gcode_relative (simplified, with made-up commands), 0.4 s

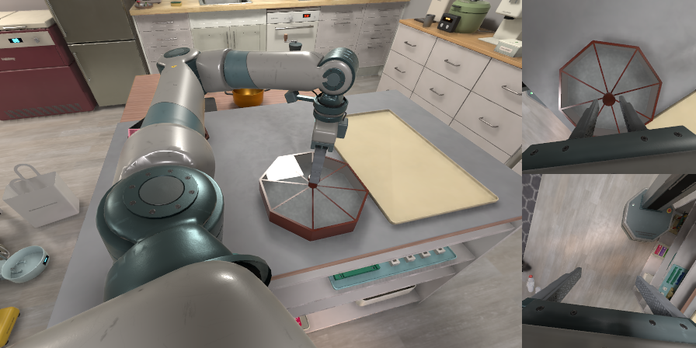R 437 -394 294, 0 0 -100, 0 100 0, 128. L 435 412 98, 0 0 -100, 69 73 0, 48. Base. Head 62 44. Camera 92 73 535, 33 63 -70, 88 -47 0

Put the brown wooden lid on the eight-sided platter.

T2 G91 G1 X-0.9 Y-0.1 Z-16.4
